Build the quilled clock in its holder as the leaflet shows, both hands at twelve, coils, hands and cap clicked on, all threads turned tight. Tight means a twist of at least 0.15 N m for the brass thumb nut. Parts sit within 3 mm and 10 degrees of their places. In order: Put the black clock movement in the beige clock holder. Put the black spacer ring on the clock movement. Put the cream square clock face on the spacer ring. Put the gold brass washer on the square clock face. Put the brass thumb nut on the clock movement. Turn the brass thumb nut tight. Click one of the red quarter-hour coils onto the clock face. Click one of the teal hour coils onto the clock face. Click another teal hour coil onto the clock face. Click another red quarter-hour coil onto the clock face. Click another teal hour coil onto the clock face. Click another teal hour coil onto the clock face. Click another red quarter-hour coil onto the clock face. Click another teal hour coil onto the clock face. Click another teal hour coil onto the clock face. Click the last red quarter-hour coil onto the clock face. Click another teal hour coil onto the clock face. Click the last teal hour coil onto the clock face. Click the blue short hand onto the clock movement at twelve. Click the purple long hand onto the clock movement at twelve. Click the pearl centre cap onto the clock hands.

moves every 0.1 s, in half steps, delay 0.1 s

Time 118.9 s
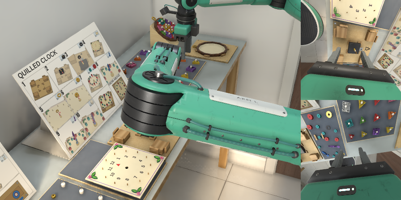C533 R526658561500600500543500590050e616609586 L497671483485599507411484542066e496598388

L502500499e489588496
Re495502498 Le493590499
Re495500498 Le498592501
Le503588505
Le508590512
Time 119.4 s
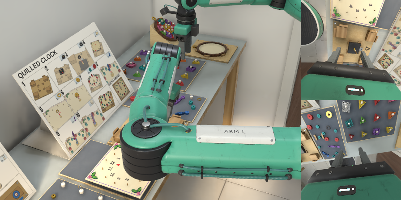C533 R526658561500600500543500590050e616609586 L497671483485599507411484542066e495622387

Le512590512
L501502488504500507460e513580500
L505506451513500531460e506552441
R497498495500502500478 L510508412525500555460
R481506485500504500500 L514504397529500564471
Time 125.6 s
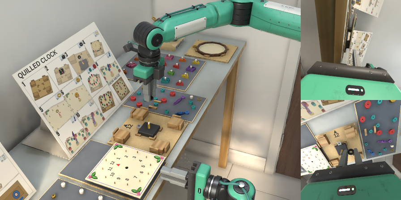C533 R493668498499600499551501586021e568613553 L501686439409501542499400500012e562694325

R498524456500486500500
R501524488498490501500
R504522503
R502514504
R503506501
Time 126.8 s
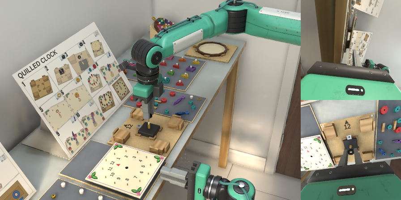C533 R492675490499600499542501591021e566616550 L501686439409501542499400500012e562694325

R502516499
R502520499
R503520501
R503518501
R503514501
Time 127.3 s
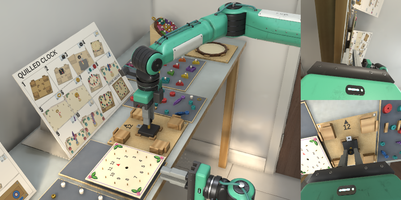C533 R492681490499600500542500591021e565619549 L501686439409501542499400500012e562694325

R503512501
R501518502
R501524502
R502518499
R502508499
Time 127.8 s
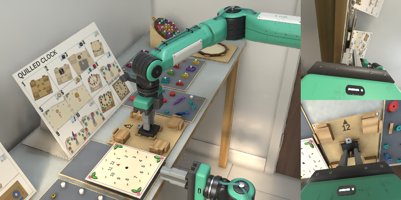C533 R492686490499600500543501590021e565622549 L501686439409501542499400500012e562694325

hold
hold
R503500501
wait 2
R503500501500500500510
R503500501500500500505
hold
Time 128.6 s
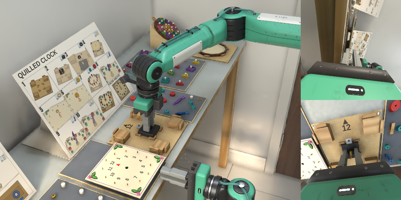C533 R492687490499600500543501591031e565622549 L501686439409501542499400500012e562694325

hold
R502486499
R502466499
R504438504e503466505 L500500500
R506410513e507450510 L496502500e509504504
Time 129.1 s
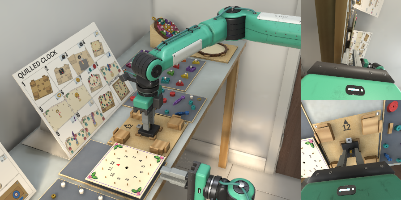C533 R492682490499600500542501591026e565618550 L501686439409501542499400500012e562694325

R513410536e520454526 L490502503503500501500e515512508
R527436572e539470548 L489500505e512514512
R535464597500500500497e554486563 L487498509e507512514
R537488607e561498564 L483498511e505512515
R534500599e557504556 L485498510e506512517
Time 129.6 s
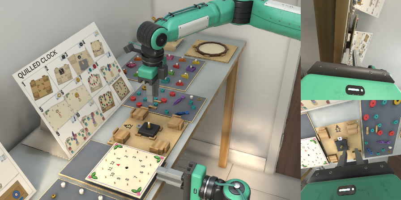C533 R498665507499600500542501591023e577611563 L497687441409500542500400499012e565697328

R530502583499500498500e549504545 L486498507e508512516
R524502562 L489500505e510512515
R516500541 L495498503e512512512
R509498522 Le511508508
R504498507
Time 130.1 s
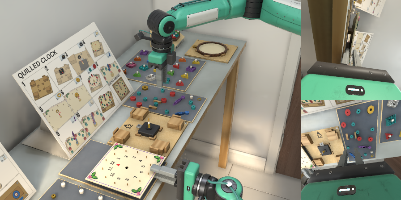C533 R504666525499600499542501591023e587611571 L494687442409500542500400499012e568700331

hold
hold
hold
L500498500500500500488
hold
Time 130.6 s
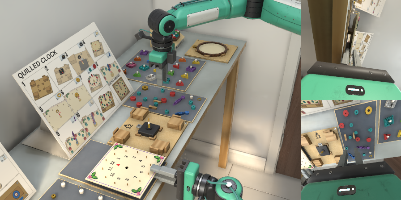C533 R504666526499600500543501591023e587611571 L494687442409500542500400499010e568700331

hold
hold
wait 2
L503484501e511508508
L504466503e521516519
L506444508e521524534
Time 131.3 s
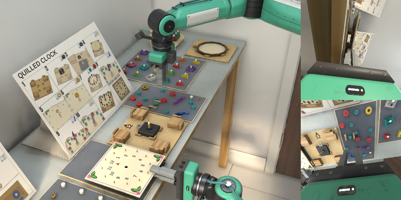C533 R504666526499600500543501591023e587611571 L494685443409500542499400499003e571702333

L511430521e504526549
L520442548
L526464574
L532480587e495530598
L534492590e498524595
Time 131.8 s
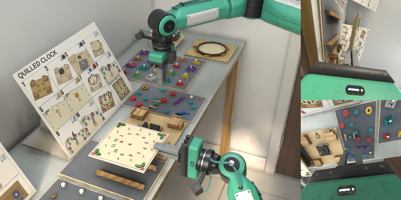C533 R504666526499600500543501591023e587611571 L498671456409500542499400499003e571710354

L533498589e506520593
L534498590e509514594
L532498587e510508587
R502498499 L530500579e510506578
L522506558
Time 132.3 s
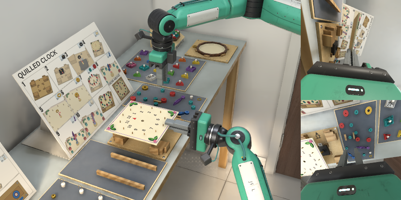C533 R504666526499600500543501591023e587611571 L507671481409500542499400499003e574714379

L514512538
L508512516501502502500
L503508501
L501504497
L501502497500500500500
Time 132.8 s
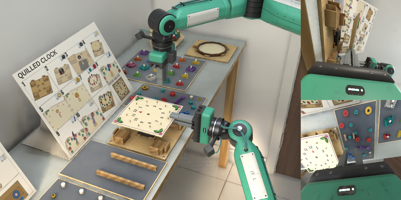C533 R504666526499600499542501591023e587611571 L510674488409500542500400499003e575714383

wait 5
L501498497
hold
hold
L501496497
hold
hold
hold
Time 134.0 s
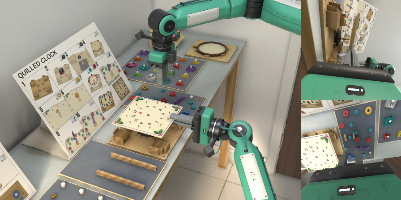C533 R504666526499600499543501591023e587611571 L510675488409500542500400499003e576714382

L501504497
L503510496499500503500
L503516496
L501522497
L502522499
L502520499500500500500e497498495
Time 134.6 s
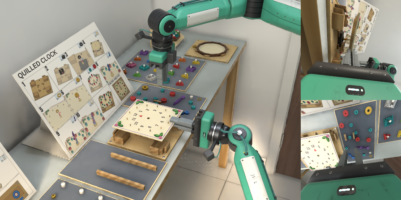C533 R504666526499600499543501591023e587611571 L510679487409499542501400500003e577714380

L501518497
L501514497
L501510497
L501506497
hold
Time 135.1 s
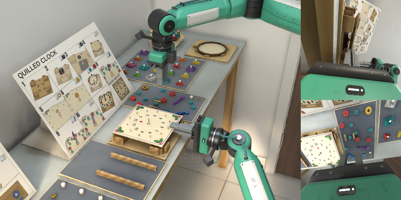C533 R504666526499600499543501591023e587611571 L510684487409500542500400500003e577714378

L502500499
hold
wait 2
L502500499
L502502499
L502504499
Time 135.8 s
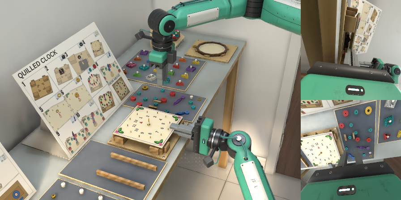C533 R504666526499600499543501591023e587611571 L510684487409500542500400500003e578714379

L502504499
L502504499
hold
hold
hold
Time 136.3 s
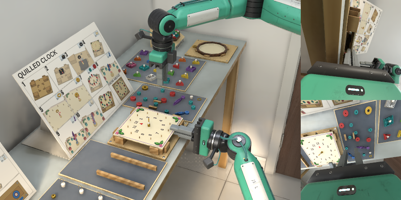C533 R504666526499600499543501591023e587611571 L510686488409500542500400500003e578714378

hold
L502500499500500500510
L502500499500500500509
hold
L501500497
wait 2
R522502505 L508500494
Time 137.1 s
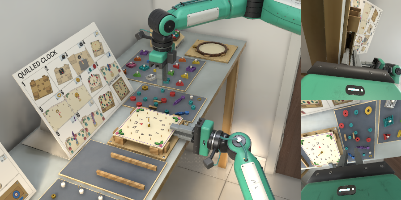C533 R504666526499600499543501591023e587611571 L510686488409500542500400500012e578714378

R546508513 L521500488
R576512523 L539498480e518502482
R598518532 L548496472e524502472
R609524535 L541494448e523500453
R605530532 L526492427e518496433
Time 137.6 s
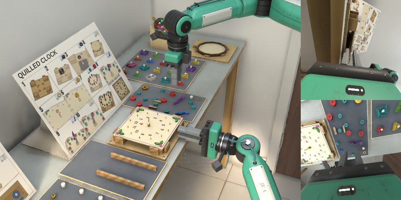C533 R522670532499600500543501590023e606614583 L518686482409500542500400500012e584715370

R580546523 L500486415e502490423
R552560514 L479484412502498499532e489484420
R525554505499500498500 L469486415e482480419
R507536501 L467486416e479474417
R501520497 L468484413e481470416
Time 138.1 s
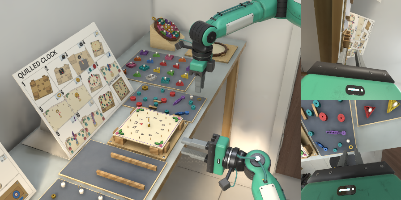C533 R538683537499600499542501591023e618619587 L515682459409500542500400500045e581710347

R501510497 L469484415e482464415
R502506499 L472484420e483462421
R502502499 L475486432e502470437
L482490451e518482460
L489494470e519492479
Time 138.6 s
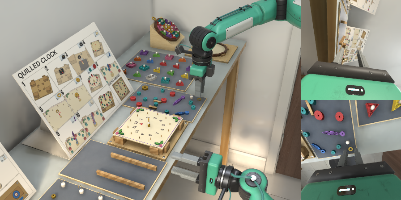C533 R538686537499600499543501590023e618620587 L507678439409500542500400499044e580701328

L496496487e510498493
L500498496e503502501
Le501502502
hold
hold
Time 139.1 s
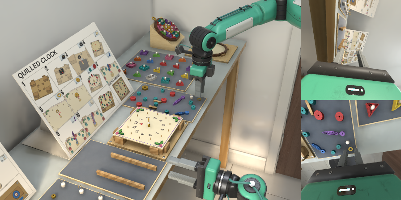C533 R538686537499600499543501590023e618620587 L506678436409500542500400499044e582701327

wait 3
R499514498
R499528498500498500500
R501526497
R501516497
R502510499
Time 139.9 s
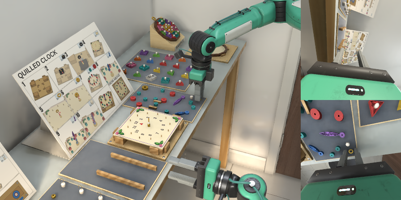C533 R538691537499600499542501591023e617623587 L506678436409500542500400499044e582701327

R502506499
hold
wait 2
R502504499
R502500499498500501489
hold
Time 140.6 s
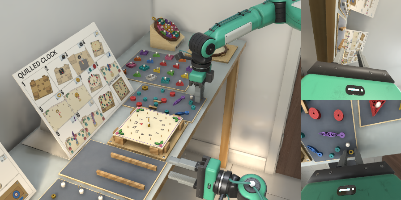C533 R538691537500600499542501591023e617623587 L506678436409500542500400499044e582701327

hold
hold
hold
hold
R502480499
R502458499
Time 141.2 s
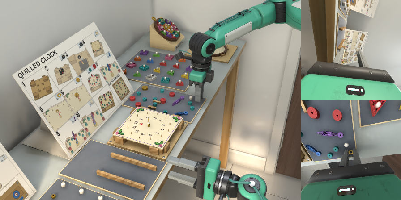C533 R538691537499600499542501591015e617622587 L506678436409500542500400499044e582701327

R498438496
R492428488e487468497
R475420472e464462491
R460424455e443468479
R442450437e421480468
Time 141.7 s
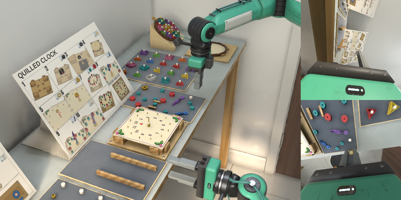C533 R534672533499600499542502591015e610614585 L507678436409500542500400499044e582701327

R430476426e404488454
R426492423e405496449
R425498421e406500442
R427500420501500502500e410498435
R427498420
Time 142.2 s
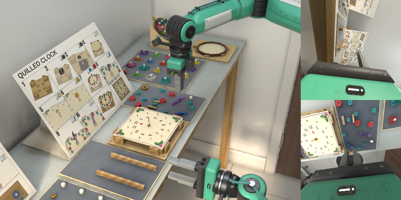C533 R514668512500600499542501591015e585612570 L506678436409500542500400499044e582701327

R425498421
R427498425
R438508433
R451518446
R472526471e474510466
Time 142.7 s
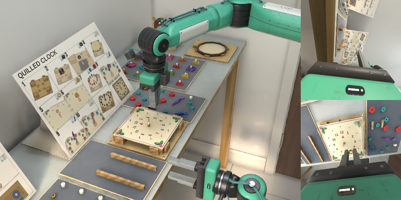C533 R495669492500600499542501591015e566614551 L506678436409500542500400499044e582701327

R492528493
R502520504
R504512503
R503506501
hold
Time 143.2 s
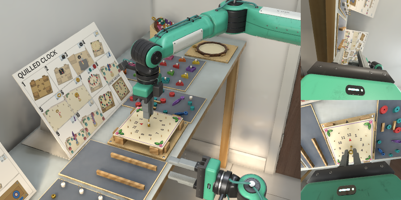C533 R492675489499600499542501591015e565616549 L506678436409500542500400499044e582701327

R503500501
hold
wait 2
R503502501
R504508503502500499500
R504516503
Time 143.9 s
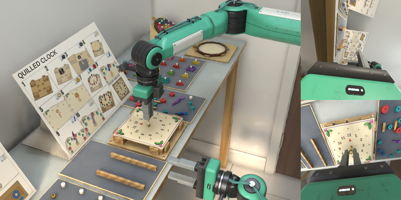C533 R492676490499600499542501591015e565616549 L506678436409500542500400499044e582701327

R503520501
R503520501
R503518501
R502514499
R502510499
